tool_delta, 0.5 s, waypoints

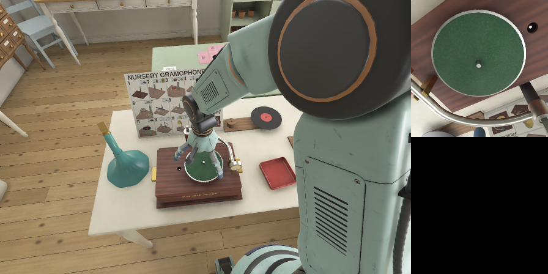R -7 584 342, 1 100 0, -59 0 81, 142, tips 0 -93 140, 81 47 140, -80 47 140. Base. Head -8 54. Camera 759, 0 81 59, 100 0 0

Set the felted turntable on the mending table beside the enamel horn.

R499499519500500500500t500505504i496498503m503498503 E499500
